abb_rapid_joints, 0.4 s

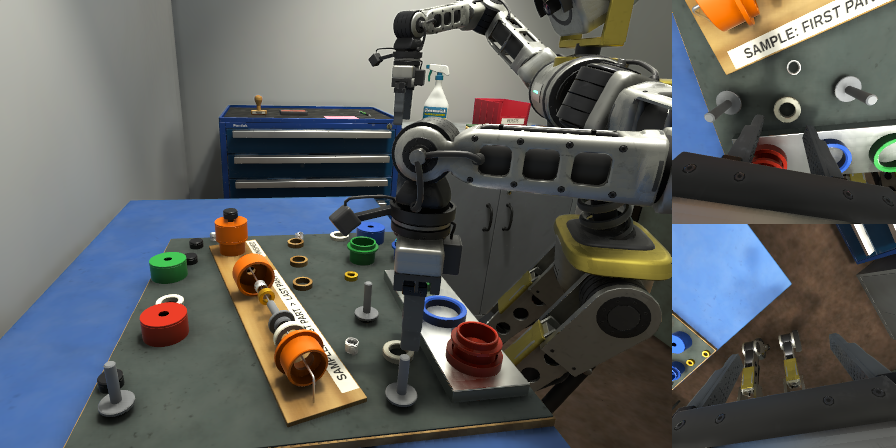R joints 137 37 -123 110 -56 79 -122, 391 -157 1044, 0 0 -100, 0 -100 0, 110. L joints 106 110 -109 116 84 -89 14, 258 495 880, -1 0 -100, 13 -99 0, 51. Torso joints 373. Base. Camera 218 941 1170, 28 -89 -35, -95 -30 3
T_ROB_R: MoveAbsJ [136.8,37.5,-123.0,109.9,-56.3,78.6,-121.8], vmax, fine, tool0;
T_ROB_R: g_MoveTo 110.0;
T_ROB_L: MoveAbsJ [105.8,109.9,-108.9,115.6,83.5,-89.1,14.2], vmax, fine, tool0;
T_ROB_L: g_MoveTo 50.6;
Set_torso [372.9];
Set_base [0.0,0.0,0.0];

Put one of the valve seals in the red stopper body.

T_ROB_L: MoveAbsJ [104.6,107.1,-111.9,113.5,82.8,-84.6,15.1], vmax, fine, tool0;
